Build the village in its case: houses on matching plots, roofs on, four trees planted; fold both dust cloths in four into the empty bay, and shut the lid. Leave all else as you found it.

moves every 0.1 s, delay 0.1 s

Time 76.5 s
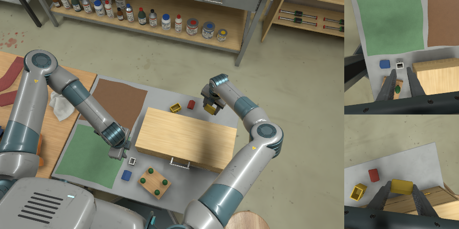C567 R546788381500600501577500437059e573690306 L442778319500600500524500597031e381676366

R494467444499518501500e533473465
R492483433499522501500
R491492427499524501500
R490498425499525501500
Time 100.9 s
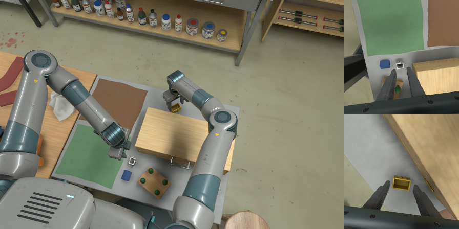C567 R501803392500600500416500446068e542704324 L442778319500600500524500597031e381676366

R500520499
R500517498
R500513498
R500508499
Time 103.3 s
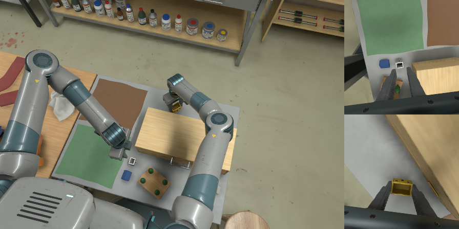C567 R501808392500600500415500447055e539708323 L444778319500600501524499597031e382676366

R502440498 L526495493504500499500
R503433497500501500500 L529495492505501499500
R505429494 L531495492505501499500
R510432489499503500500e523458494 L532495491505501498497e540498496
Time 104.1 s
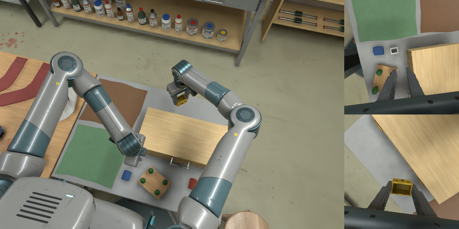C567 R508774385500600501412501453055e556686319 L461775315503599511525489596028e404676364

R548496445499515501500 L532499489505500499500
R548499444499515500500 L531500489505500499500e537503489
R548499444499515500500 L531500489505500498500e537502487
R548500444499516500500 L530501489505500498500
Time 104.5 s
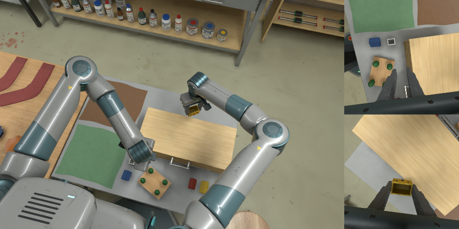C567 R523773369500600501406500467055e573684306 L471775312503599516525484596028e416677361

R548499444499516500500 L530502489505500498500
R547499443499515500500e540497444 L530503488505500498500
R544500442499515500500e536496444 L530503488505500498500
R542500440500515500500 L530503488505500498500
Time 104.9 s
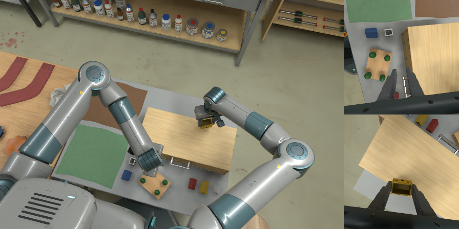C567 R541773350500600501401500485055e591682285 L482776308505598522524478595028e430679355

R538500439500514500500 L529503488505500498500
R536500436499514500500 L529503488505500498500
R532500434499513500500 L529504487505500498500
R529500433499513500500 L529504488505500498500
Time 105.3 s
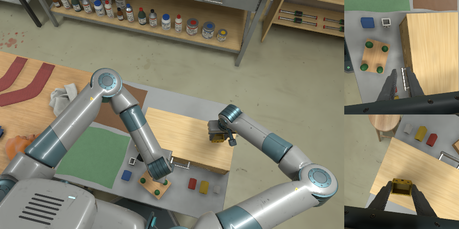C567 R553773331500600501400500500055e601682264 L492777305506596527524473593028e440681350

R525500431499512500500 L530504488505500498500e527513481
R522500431500512500500e514498430 L529504489505500498500e522523482
R519501432499511500500 L526508491504500499500e515535485
R517501436500510500500 L521512495504500499500e508539489
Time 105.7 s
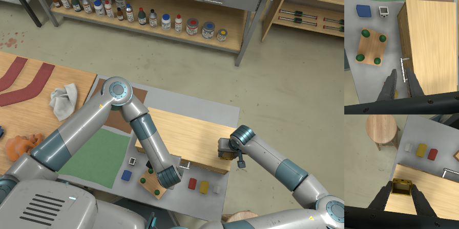C567 R561774310500600501401500513055e606682242 L501779302508595531523468592028e448686344

R514501443499509500500 L514516500e502535493
R511501450499508500500 L507517503
R509500460499506500500 L503515504
R506500469499505500500 L500512504e495517500
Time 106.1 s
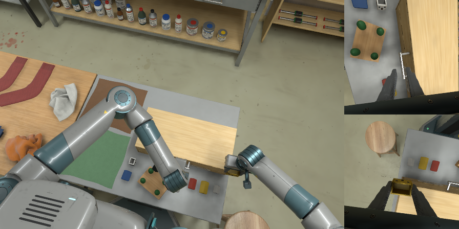C567 R565774294500600501402499522055e607681224 L505784302508594534523466591028e448696342

R504499481 L500507502e495513501
Le496510501
hold
hold
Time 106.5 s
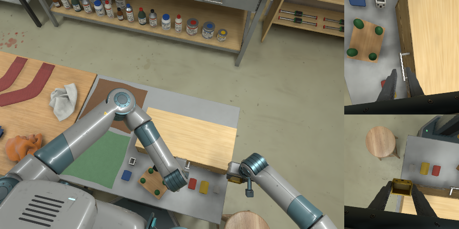C567 R567775290500600500403500525055e607681219 L505786303508594534523466591028e447699343

R499499499
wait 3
R498499500
R497499500
hold
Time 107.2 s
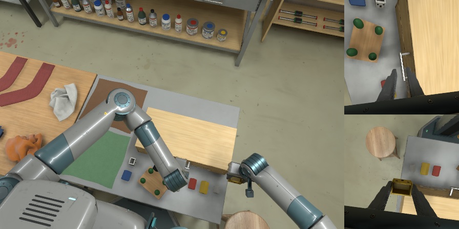C567 R567775290500600500403500525055e607681219 L505786303508594534523465591028e447699342

hold
hold
hold
L499502501
L499506502
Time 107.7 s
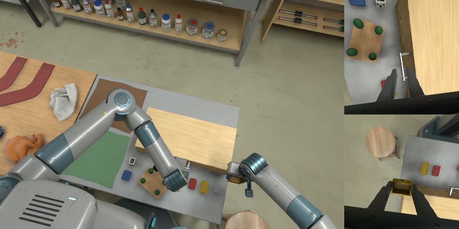C567 R566775290500600500403500525055e607681220 L505786303508594534523465591028e447699342

L499511504
L500514505
L500516506
L500517506e492519500
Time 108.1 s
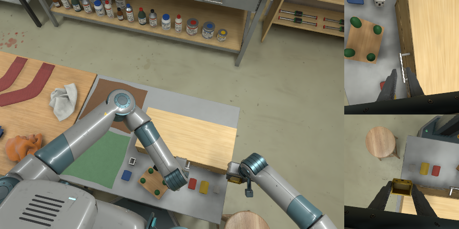C567 R566775290500600500403500525055e607681220 L506790305508594534523465591028e446701342

L500516506e490523500
L500515506499501499500e488525500
L500512505e491518500
L500509504
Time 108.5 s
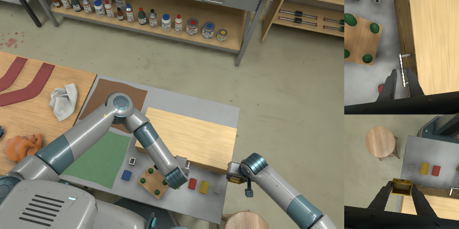C567 R566775290500600500403500525055e607681220 L506795307509594533523466591028e443708343

hold
hold
hold
hold
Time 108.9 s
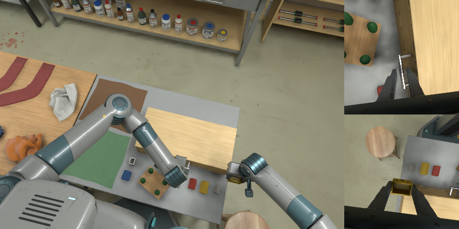C567 R566775290500600500403500525055e607681220 L506797307509594533524466591028e442709343

L498500499500500500497
hold
L498499499500500500497
L499499499
L499499499500500500497
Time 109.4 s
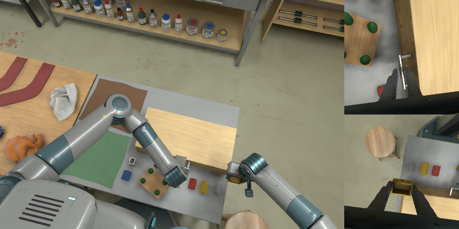C567 R566775290500600500403500525055e607681220 L506797307509594533524466591022e442709343

hold
L499499499500500500497
hold
L499499500500500500497
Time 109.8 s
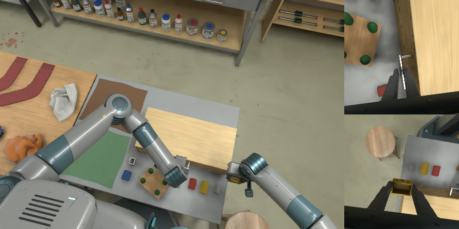C567 R566775290500600500403500525055e607681220 L506797307509594533524466591016e442709343

hold
L499499500500500500497
hold
L499499499501500500497
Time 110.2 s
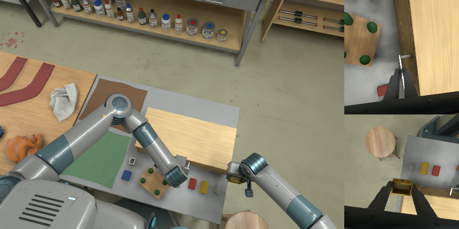C567 R566775290500600500403500525055e607681220 L506797307509594533524466591011e442709343

hold
hold
L499499499500500500507
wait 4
L499496499501499499500
L499492500
L499485502502499499500
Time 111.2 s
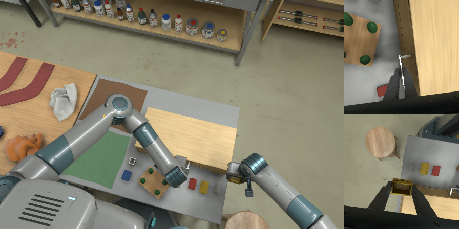C567 R566775290500600500403500525055e607681220 L506797307509594533524466591012e443709343

L500477503503499499500
L500469506504499499500
L501463509505499498500
L502456514506499498500
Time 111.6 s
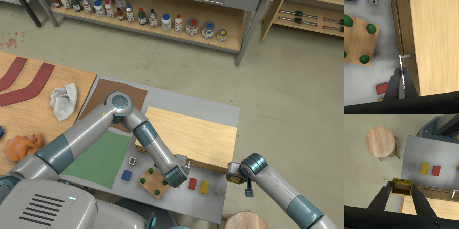C567 R566775290500600500403500525055e607681219 L506790309509593535523463590012e443704344

L503451518507499498500
L504449523508499498500
L505449526508499498500
L506451530508499498500
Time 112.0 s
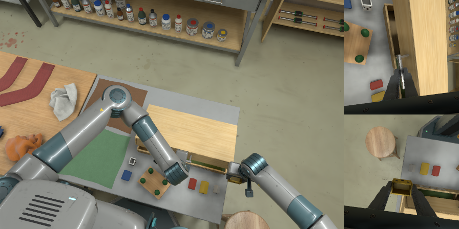C567 R566775290500600500403500525055e607681220 L508776314511591541523458588012e443694346

L507453533508499498500
L508456537508499498500
L508458540508499497500
L509461542508499497500
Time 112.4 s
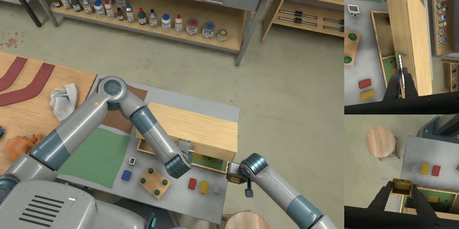C567 R566775290500600500403500525055e607681220 L510764322512587547522452585012e442686348

L509464544508499497500
L509467546508499498500
L510469548508498498500
L510472550507498498500
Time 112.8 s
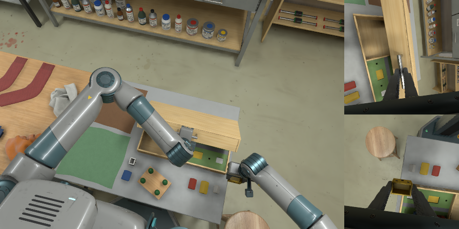C567 R566775290500600500403500525055e607681220 L514751336515583554521444580012e438675351

L511475551506499499500
L511479552504499499500
L511482553503499499500
L511486554
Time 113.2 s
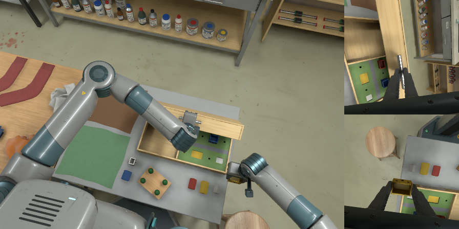C567 R566775290500600500403500525055e607681220 L517745350515580558520440577012e435671353

L511490555
L511494555
L511497554
L510500551
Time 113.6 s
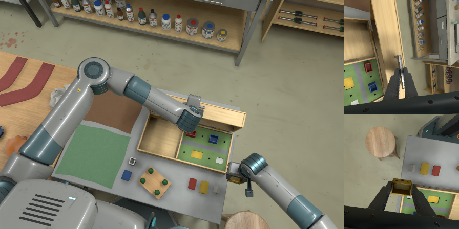C567 R566775290500600500403500525055e607681219 L522741368516579559520439577012e431670354

L509502546
L507504539
L505504532
L503504526
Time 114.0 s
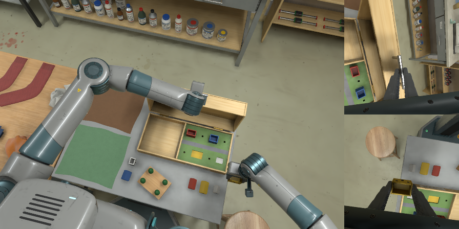C567 R566775290500600500403500525055e607681219 L525742382516579559520439577012e431672355

L502504521
L501503516
L500502512
L499501509
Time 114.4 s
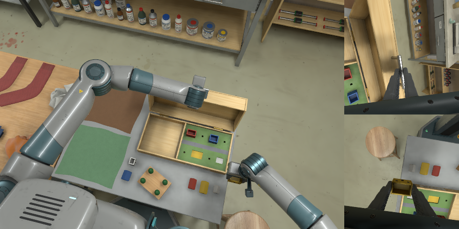C567 R566775290500600500403500525055e607681219 L527744388516579559520439577012e432673354

L498501507
L498501506
L497500505
L497500504
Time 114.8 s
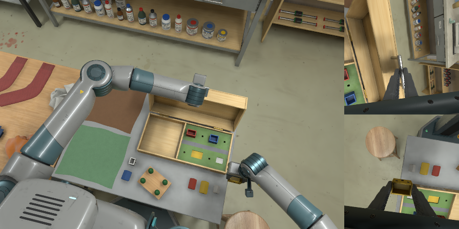C567 R566775290500600500403500525055e607681219 L527744390516579559520439577012e432674354

L497500503
hold
hold
L498498499500500500500
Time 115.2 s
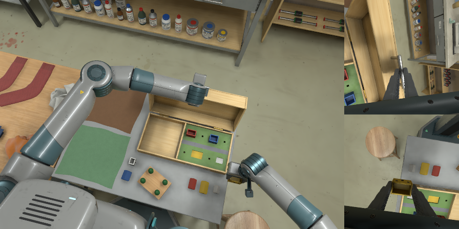C567 R566775290500600500403500525055e607681219 L527744390516579559520439577012e432674354

hold
hold
hold
L498498498
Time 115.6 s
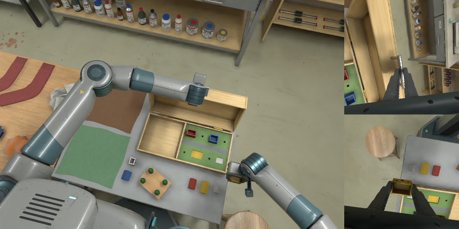C567 R566775290500600500403500525055e607681220 L527744390516579559520439577012e432674354

hold
hold
hold
L498498499500500500516
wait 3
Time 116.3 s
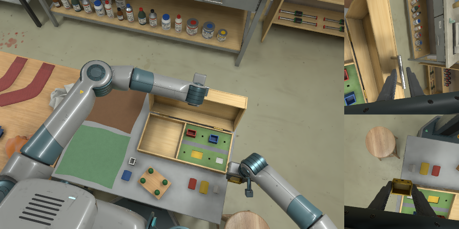C567 R566775290500600500403500525055e607681219 L527744390516579559520439577028e432674354

hold
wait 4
L498499499501499500500
hold
hold
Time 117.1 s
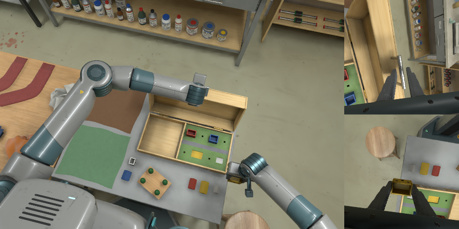C567 R566775290500600500403500525055e607681219 L527744390515579559520439577028e433674354

hold
L498497498
R496499503 L496492495
R493500507 L493485491
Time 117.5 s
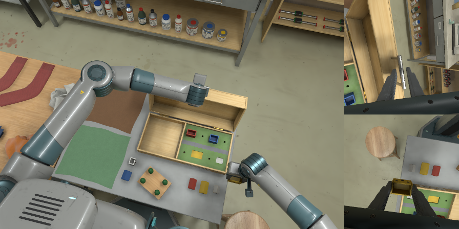C567 R566775290500600500403500525055e607681220 L527744390515579560519439576028e433674354

R490501512 L489476484
R487502516500501499500 L482470477498500500503
R484502519 L467472475495499501500
R481503521 L452479476492499502500
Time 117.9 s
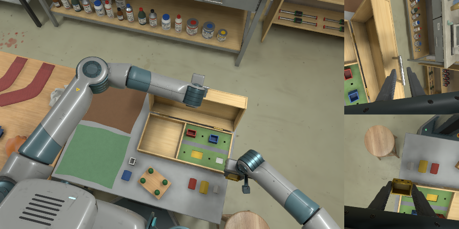C567 R564775294500600500403500525055e607682224 L524737385515579559519439577031e430670355

R479504522 L439487480489499503500
R477506523 L432493483487500503504
R477507522 L429496485487500504500
R477508521 L429497485486500504500
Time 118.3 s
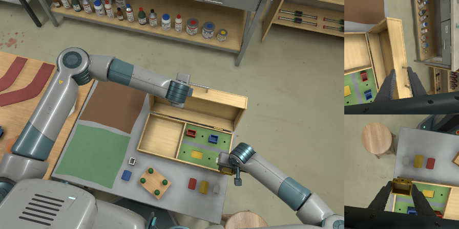C567 R558777300500600500403500525055e607683235 L507733379513585551520448583035e417665360

R477508519501501501500 L429498484486500504500
R476509519e494504536 L429498484486500504504
R476509519e493505536 L428500484487500504500
R475509519 L428502485487499504500
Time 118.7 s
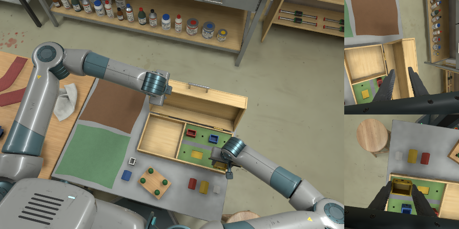C567 R550780307500600500403499526055e605685248 L483733374510592537522462590039e393664365

R476509519 L428506487488499504500
R476509519 L429509487488500504504
R476509519 L429513488489500503500
R476509519 L430515489490500503500e437509493
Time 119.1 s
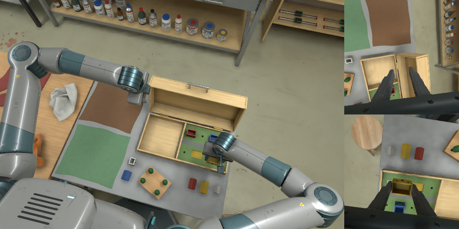C567 R543784313499600500404499526055e602688259 L462735370507596526523473594043e373666365

R476509519e487509535 L431518490490500503500
R476509519e486508535 L432520491491500503503
R476509518 L432521491491500503500
R477511518 L433523491492500502500
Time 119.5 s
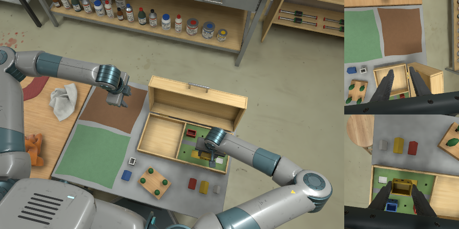C567 R537786319499600500404499526055e599690266 L444740368505598517524482595046e358667362

R479514516 L433523492492500502500
R481518515 L434523492492500502503
R486521511 L436522492493500502500
R491523506 L440521492493500502500
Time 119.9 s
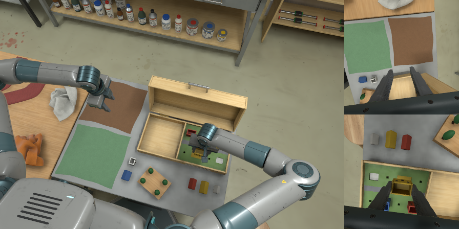C567 R530792324499600500404499526055e594694277 L421748365503600508524491597049e335674354

R495523503 L447518493494500502500
R498521500 L454515494494500502500
R500517499 L464512495e475505483
R500512499 L472509496497499502500e482503488
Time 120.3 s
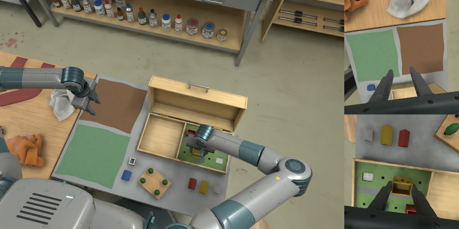C567 R529798325499600500404499526055e592698278 L407753364502600502524497597049e324677348

R500507499 L483505497e490500493
L491502498499500501500
hold
hold
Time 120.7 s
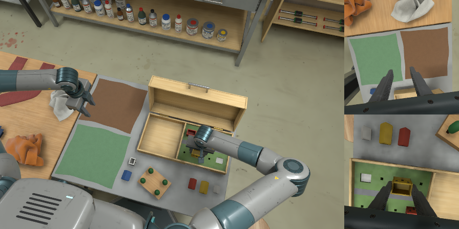C567 R529801325499600500404499526055e592699279 L402755363500600500524500597049e319677344

R500500499
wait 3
R501499499
L501500499
hold
hold
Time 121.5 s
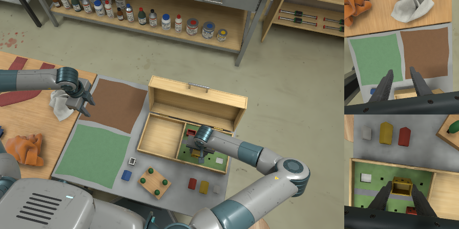C567 R529801325499600500404499526055e592700278 L402755363500600500524500597049e319677344

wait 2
R500500499
R499503499499500499500
R499505499
R499506498
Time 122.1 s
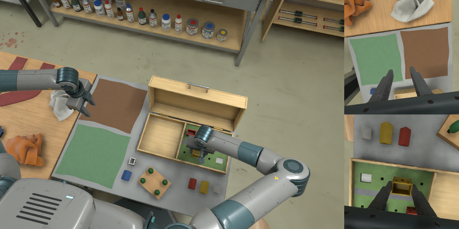C567 R529801325500600500404500526055e592700278 L402755363500600500524500597049e319677344

R499505498 L500499499
R500505499
R500504499
R500505499
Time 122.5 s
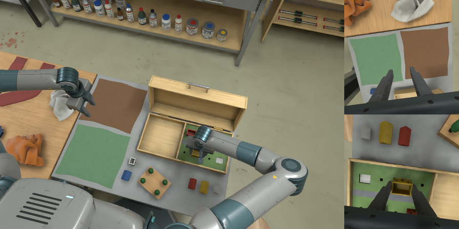C567 R529803325500600499404500526055e591701279 L402755363500600500524500597049e319677344

R500505499
R500505499
R500504499
R500504499e498500504
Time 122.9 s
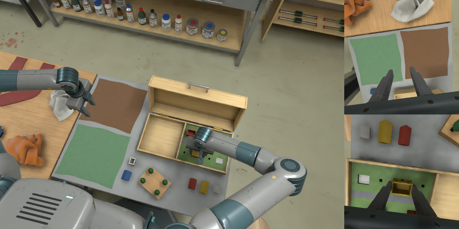C567 R529805325500600499404500526055e591702279 L402755363500600500524500597049e319677344

R500503499
R500499499
hold
hold
